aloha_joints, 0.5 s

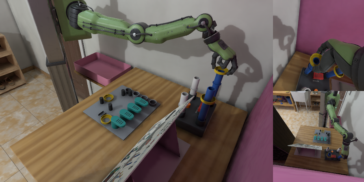R joints 75 45 33 -73 31, 604 -674 274, 16 2 -99, 38 -92 4, 52, tips 15 12 124, 24 79 125, 7 79 125, -10 43 55. Torso joints 674. Base. Camera 13 -1159 662, 28 74 -61, 94 -35 0
[1.307, 0.779, 0.572, -1.270, 0.534, 0.54, 0.015, 0.012, 0.124, 0.024, 0.079, 0.125, 0.007, 0.079, 0.125, -0.010, 0.043, 0.055, 0.674, 0.000, 0.000, 0.000]

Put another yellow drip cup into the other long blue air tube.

[1.285, 0.777, 0.580, -1.266, 0.561, 0.39, 0.016, 0.026, 0.122, 0.023, 0.071, 0.124, 0.007, 0.073, 0.125, -0.010, 0.043, 0.055, 0.674, 0.000, 0.000, 0.000]
